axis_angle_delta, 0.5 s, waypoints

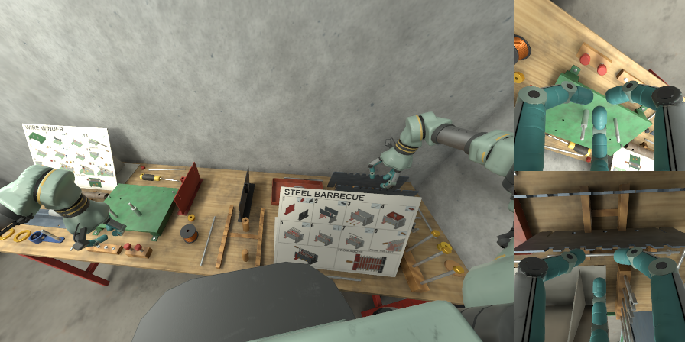R 485 -578 991, 0 1 -100, -74 -68 -1, 40, tips 0 -28 147, 25 14 147, -24 14 147. L 419 392 988, -1 0 -100, -74 67 0, 17, tips 0 17 133, 14 -9 133, -15 -8 133. Base. Camera 105 -14 1522, 69 -11 -72, -16 -99 0

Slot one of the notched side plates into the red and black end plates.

right position: -0.1 -1.1 -7.3; rotation: -0.19 0.10 0.98 2.1; gripper: 4.1; thumb: 0.0 0.0 0.0; index: 0.0 0.0 0.0; middle: 0.0 0.1 -0.1
left position: 0.0 0.0 0.0; rotation: -0.61 -0.79 -0.04 0.1; thumb: 0.0 0.0 0.0; index: 0.0 0.0 0.0; middle: 0.0 0.0 0.0
base: 0.0 0.0 0.0
